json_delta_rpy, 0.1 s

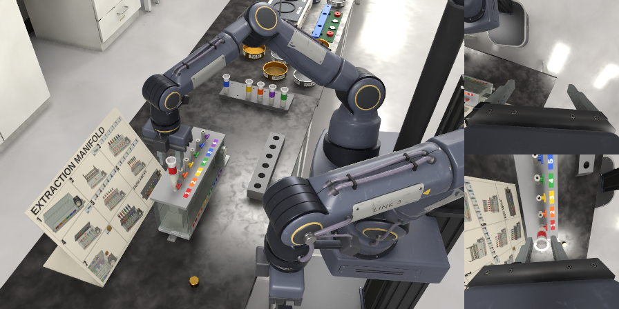R 552 20 273, 0 0 -100, -97 25 0, 37. L 281 450 432, 0 0 -100, 0 100 0, 110. Base. Camera 334 807 1115, 5 -70 -71, -100 -8 0

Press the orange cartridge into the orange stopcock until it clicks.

{"right": {"position": {"x": 0.0, "y": 0.8, "z": 13.6}, "grip": 0.38}}
